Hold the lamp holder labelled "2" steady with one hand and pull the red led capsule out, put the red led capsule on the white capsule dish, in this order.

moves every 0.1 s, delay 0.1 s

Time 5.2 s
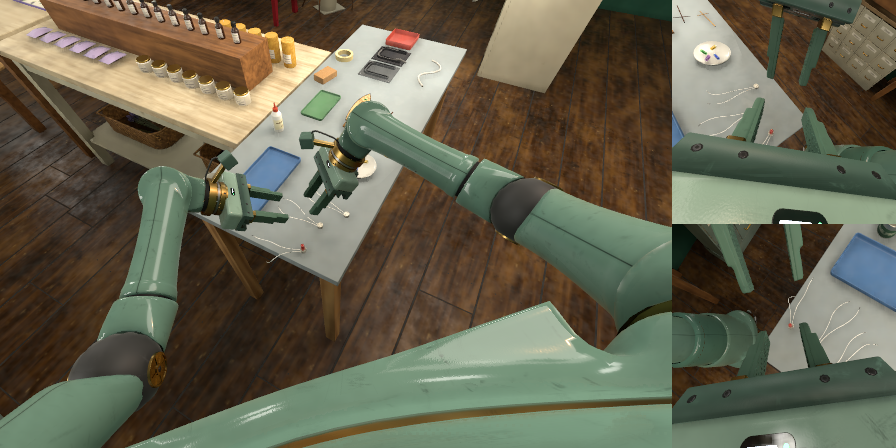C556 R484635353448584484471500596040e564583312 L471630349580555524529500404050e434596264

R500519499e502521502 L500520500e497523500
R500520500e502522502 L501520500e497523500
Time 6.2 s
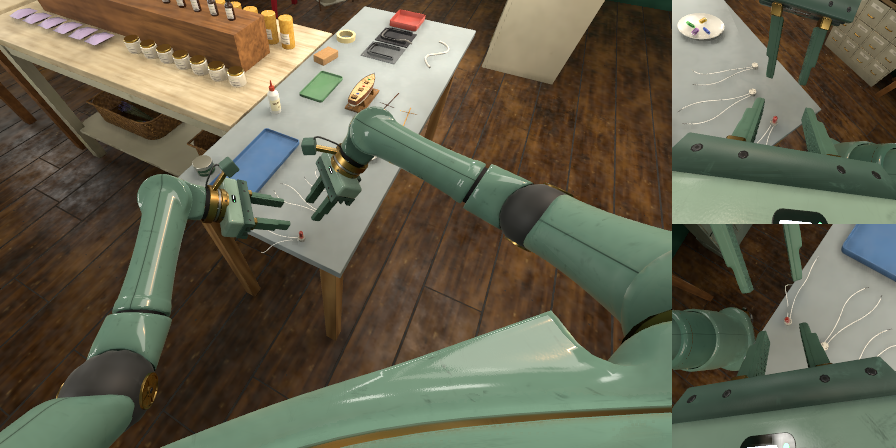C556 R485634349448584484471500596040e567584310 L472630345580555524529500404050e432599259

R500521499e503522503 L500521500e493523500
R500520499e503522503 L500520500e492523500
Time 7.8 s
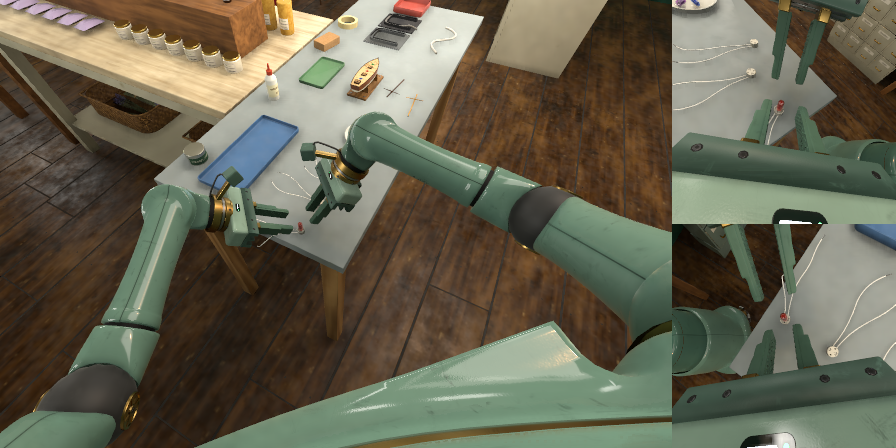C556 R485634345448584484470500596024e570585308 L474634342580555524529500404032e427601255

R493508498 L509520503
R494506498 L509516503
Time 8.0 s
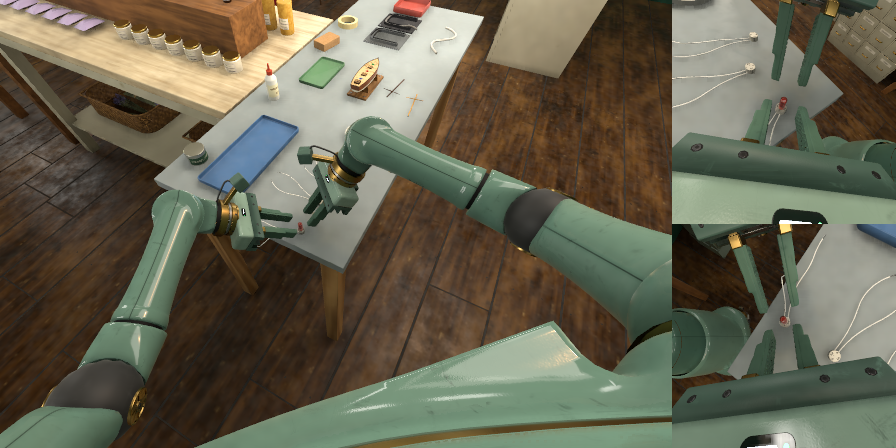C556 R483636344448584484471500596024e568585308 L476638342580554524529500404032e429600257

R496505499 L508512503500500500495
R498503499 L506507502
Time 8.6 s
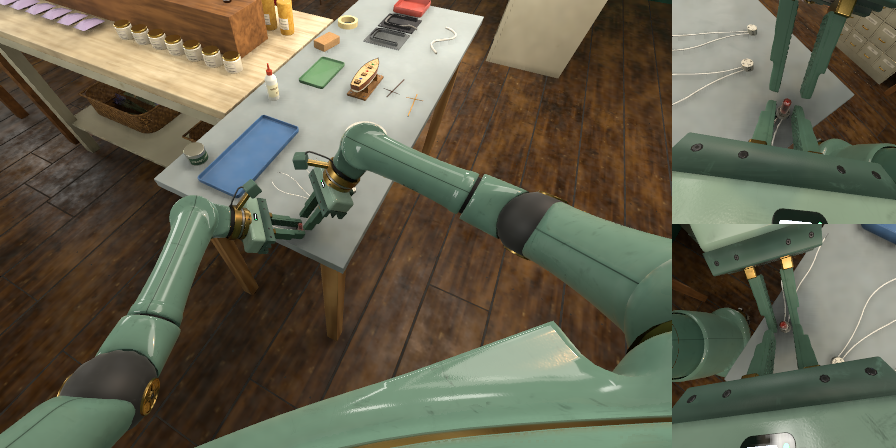C556 R481638344448584484471500596024e566587308 L479643344580554525529500404022e432599259

hold
hold
L500500499500500500478
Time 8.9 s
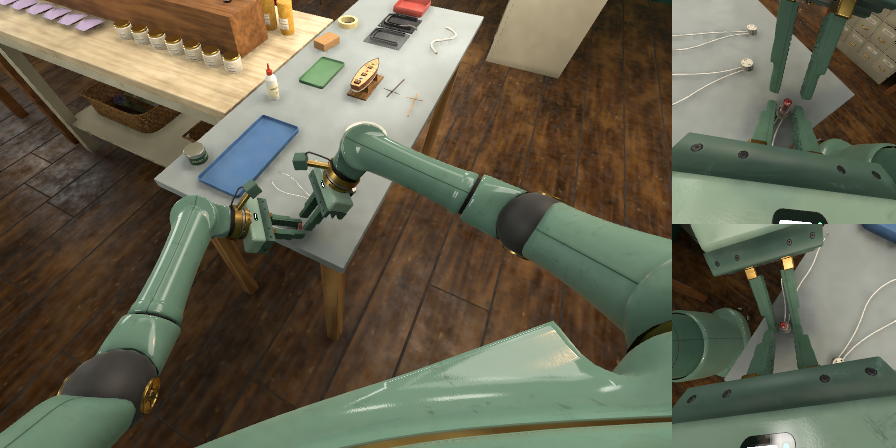C556 R481638344448584484471500596024e566587308 L479643344580554524529500404022e432599259

hold
hold
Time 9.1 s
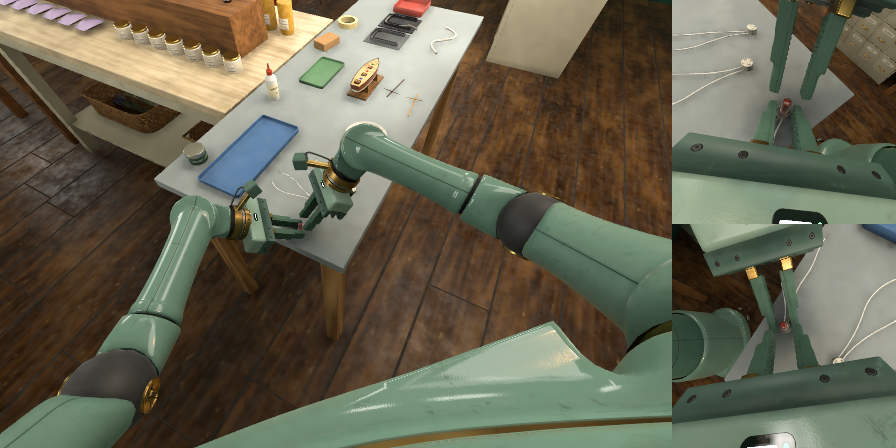C556 R481638344448584484471500596024e566587308 L479643344581554524529500404016e432599259

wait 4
R498502499500500500496
R496505499
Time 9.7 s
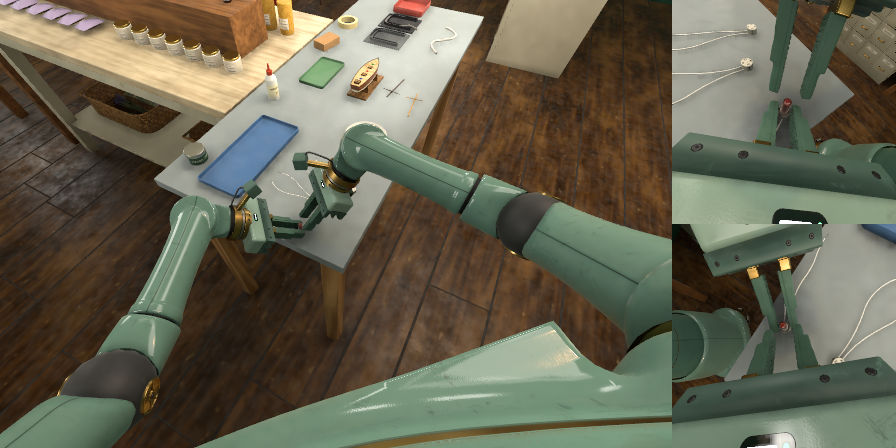C556 R481638344448584484471500596024e566587308 L479643344581554524529500404016e432599259

R496506498
R497505499501500500495
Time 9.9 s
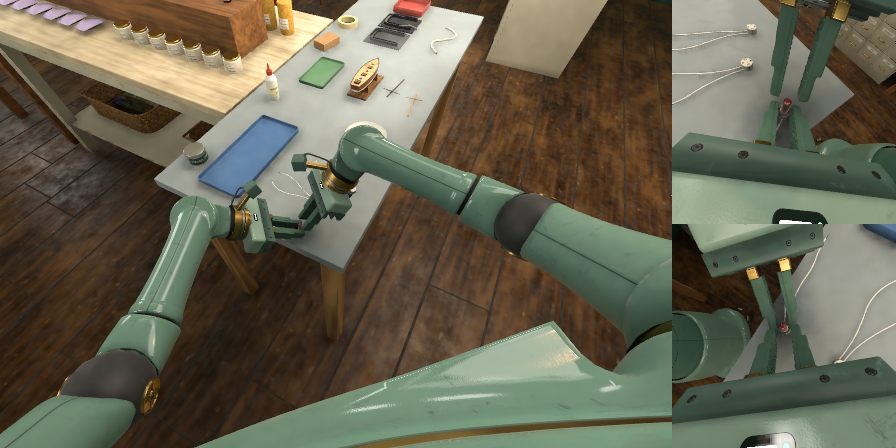C556 R480639344448584484471500596020e565587307 L479643344580554524529500404016e432599259

R498503499
hold
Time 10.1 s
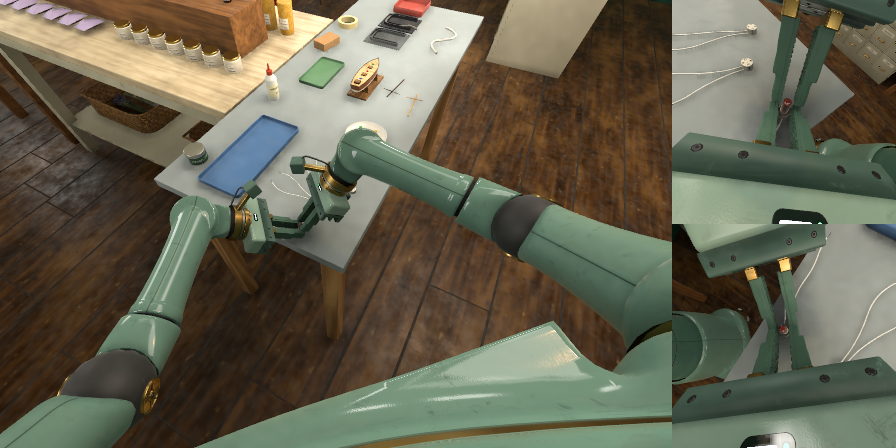C556 R480641343448584484471500596015e564588307 L479643344581554524529500404016e432599259

hold
R500500499500500501495
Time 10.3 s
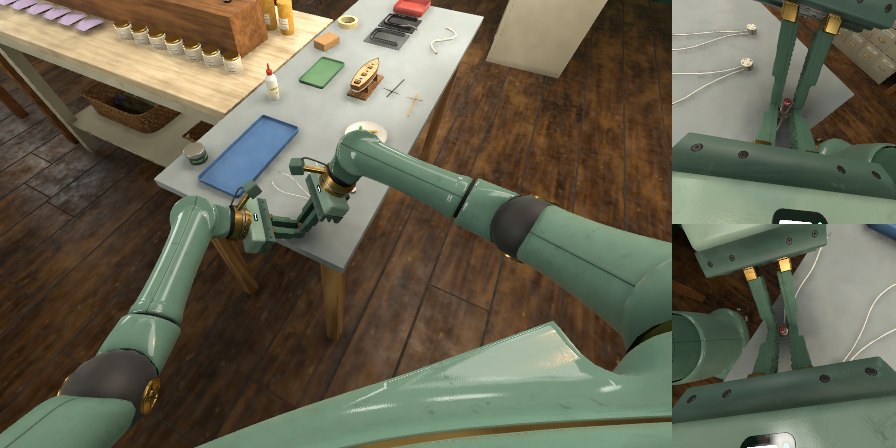C556 R479641343448584485471500596015e564588307 L479643344580554524529500404016e432599259

hold
R500500500500500500497
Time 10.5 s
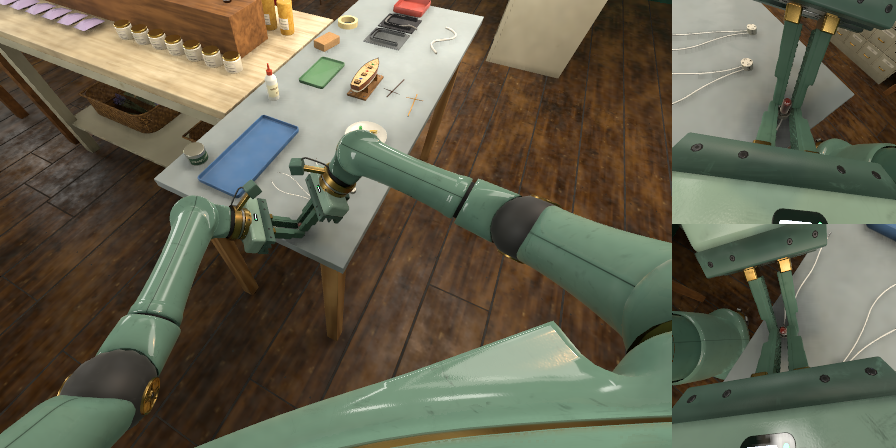C556 R479641343448584485471499596010e564588307 L479643344581554524529500404016e432599259

hold
hold
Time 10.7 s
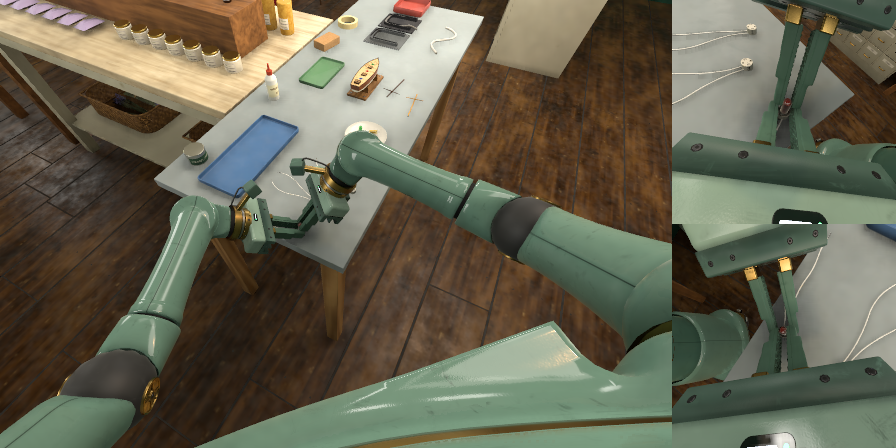C556 R479641343447584485471499596009e564588307 L479643344580554524529500404016e432599259

hold
R500498500500500500497
R500497500
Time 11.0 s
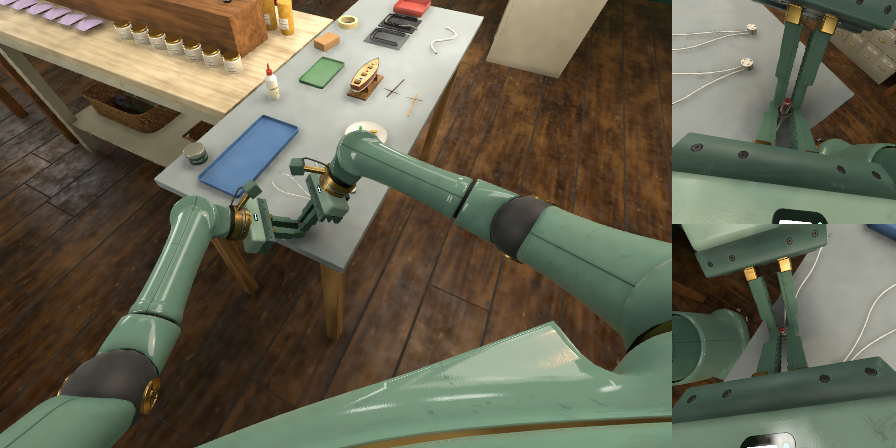C556 R479641343448584485471500596009e564588307 L479643344580554524529500404016e432599259

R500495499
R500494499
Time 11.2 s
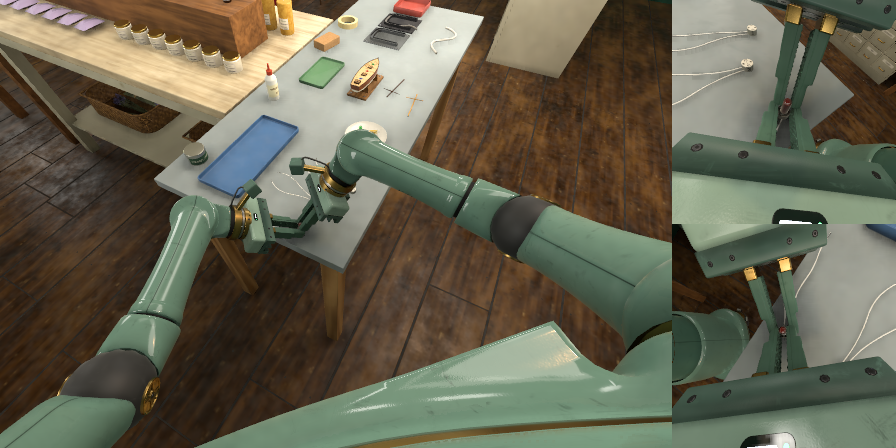C556 R479641343448584485471500596009e564588307 L479643344581554524529500404016e432599259

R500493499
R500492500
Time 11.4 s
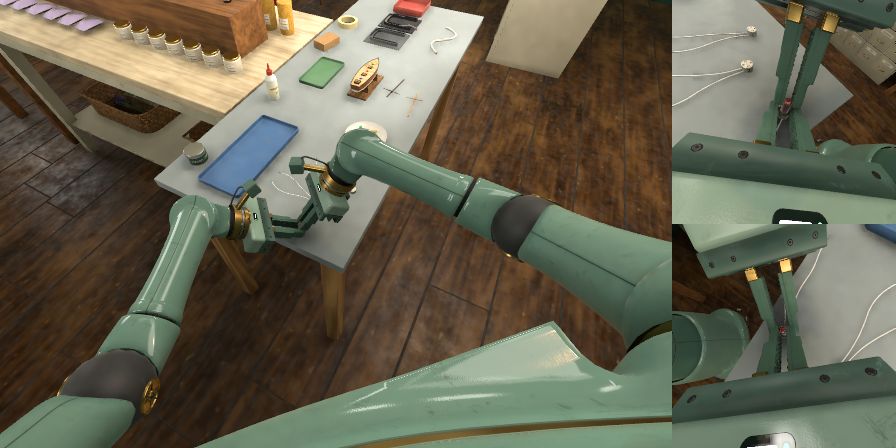C556 R479640343448584485471500596010e564588307 L479643344581554524529500404016e432599259

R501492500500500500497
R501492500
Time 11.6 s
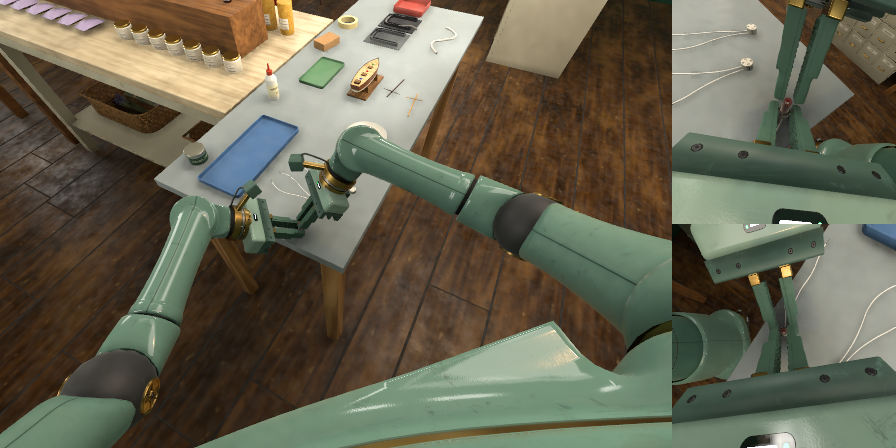C556 R479638343448584485471500596010e565587308 L479643344581554524529500404016e432599259

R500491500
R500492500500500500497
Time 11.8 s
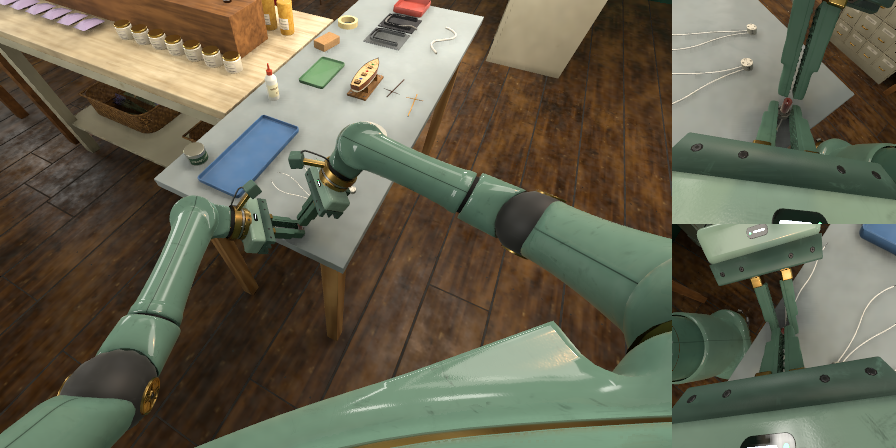C556 R479636343448584485471500596004e565586308 L479643344580554524529500404016e432599259

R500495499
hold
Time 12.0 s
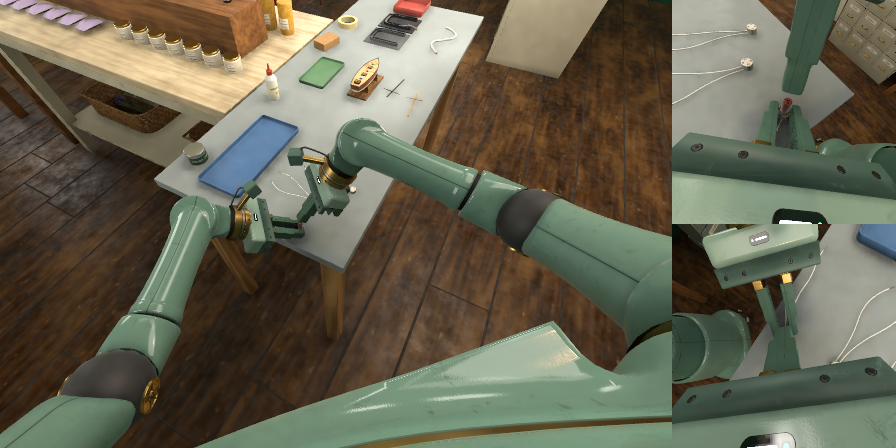C556 R479635343448584485471499596000e566586308 L479643344581554524529500404016e432599259

hold
R500500500500500500520
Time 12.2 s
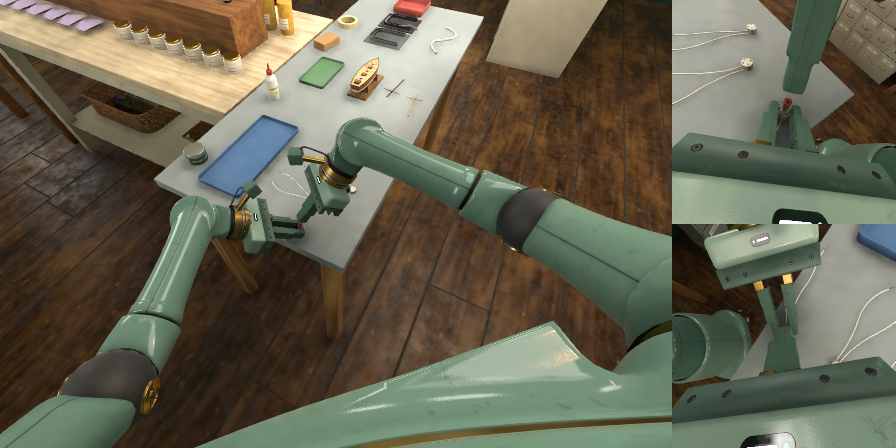C556 R479634343448584485471499596000e566586308 L479643344580554524529500404016e432599259

hold
hold
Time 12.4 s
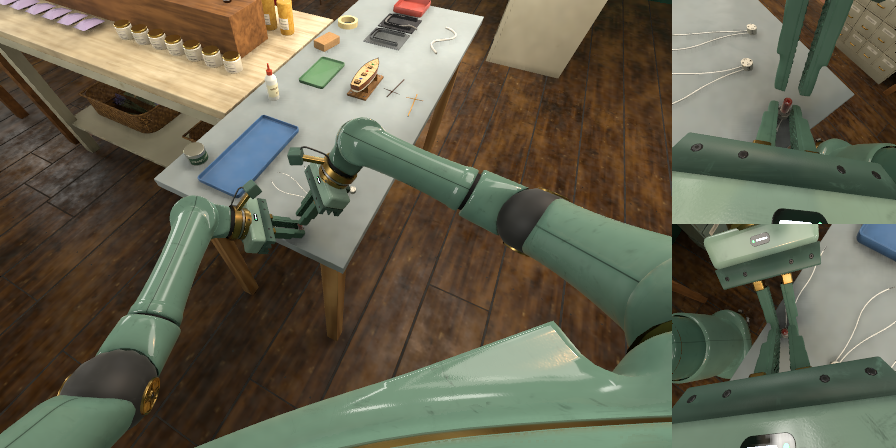C556 R479635343448584485471499596020e566586308 L479643344580554524529500404016e432599259

R500499499
R500500499
R500504499
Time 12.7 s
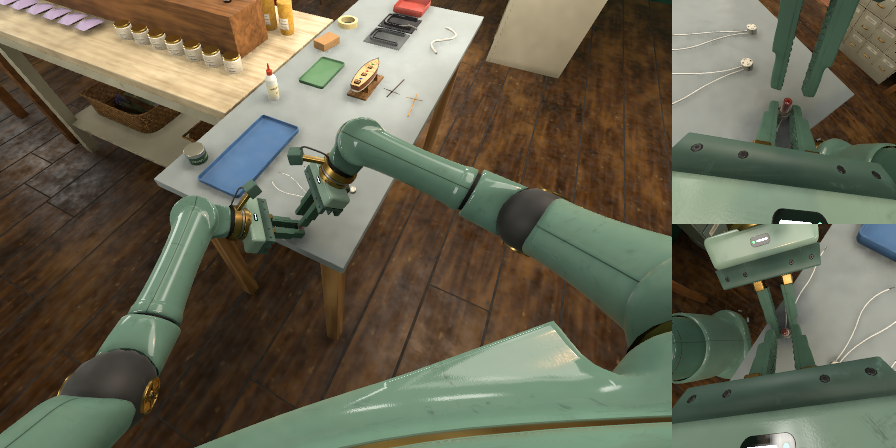C556 R479634343448584485471499596020e566586308 L479643344581554524529500404016e432599259

R500509500
R500511500
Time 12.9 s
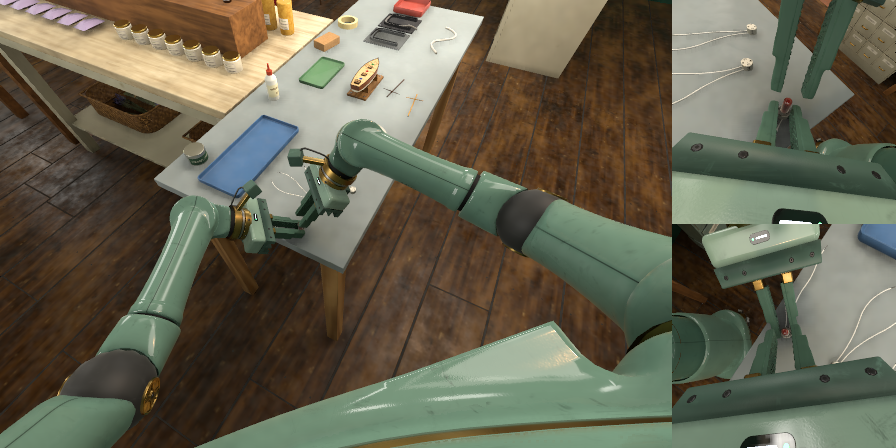C556 R479636343448584485471500596020e566586308 L479643344580554524529500404016e432599259

R500511500
R501509500
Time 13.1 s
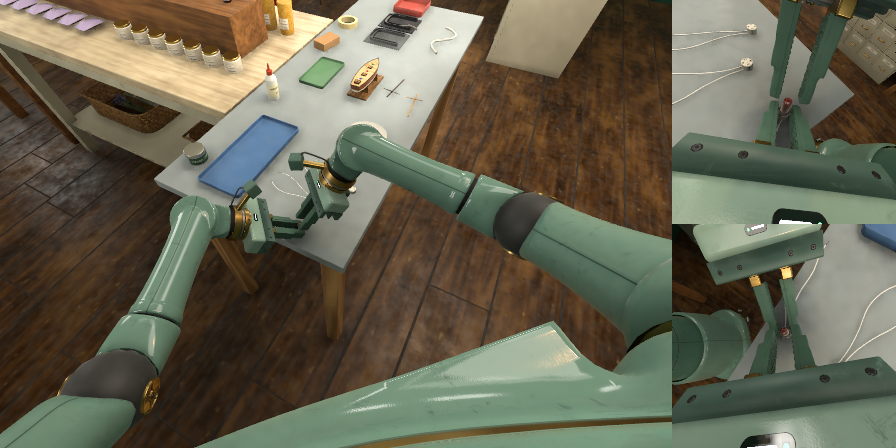C556 R479638343448584485471500596020e565587308 L479643344581554524529500404016e432599259

R501506499500500500495
R500503499
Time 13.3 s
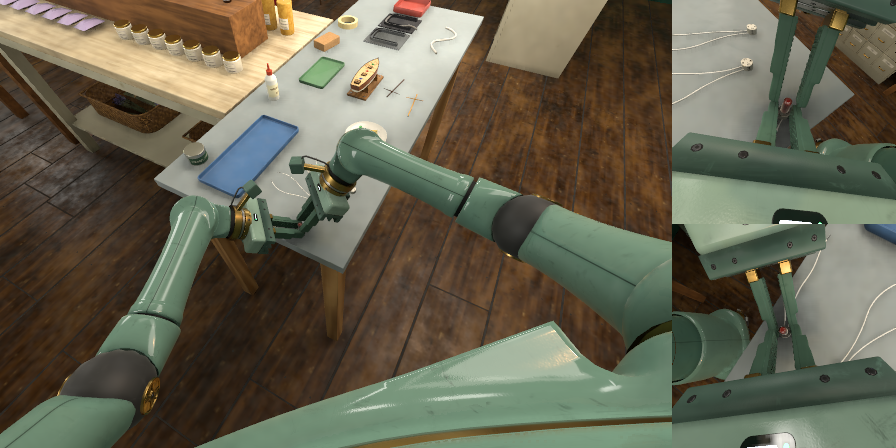C556 R479640343448584485471500596018e565588307 L479643344581554524529500404016e432599259

hold
R500500500
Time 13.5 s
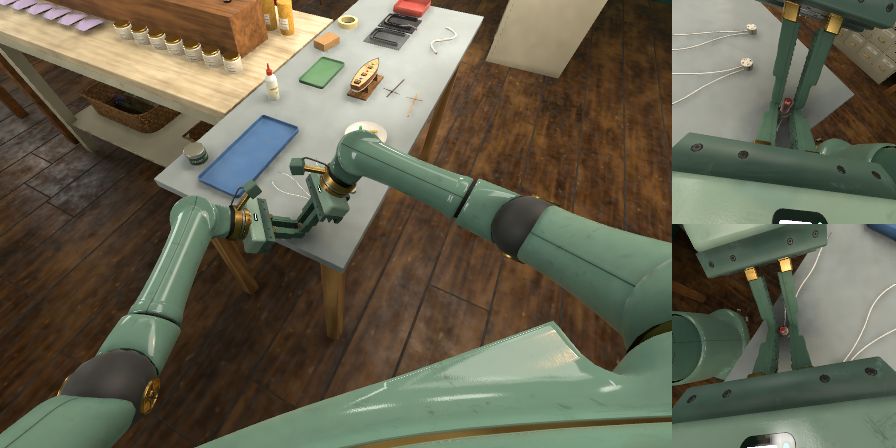C556 R479641343448584485471500596015e564588307 L479643344580554524529500404016e432599259

R500500500500500500485
hold
